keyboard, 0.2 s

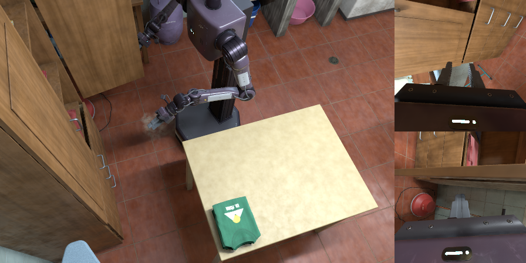R -350 1640 1410, -64 45 -62, -32 -89 -32, 0. L -192 1558 833, -74 49 -46, 42 87 25, 34. Base. Camera 2505, 3 89 46, 100 -3 0

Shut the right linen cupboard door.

L> f2 s1
